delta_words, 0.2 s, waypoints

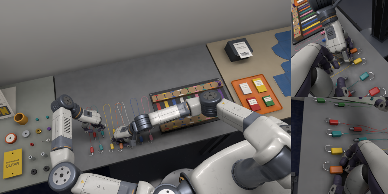R -120 1137 298, -4 94 -33, -97 5 25, 12, tips 17 28 106, 17 66 108, 6 43 74, -10 40 66, -21 39 60. L -237 1031 335, 2 95 -31, -98 -3 -17, 10, tips 17 -29 106, 17 -65 108, 7 -43 74, -10 -40 66, -21 -39 59. Base. Camera 1936, 0 89 45, 100 0 0

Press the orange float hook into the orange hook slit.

R down 2 ccw 7t499500500i500500500m500500500r500500500l500500500 L down 1 open 1t500500500i500501500m500500500l500500500 B500500500
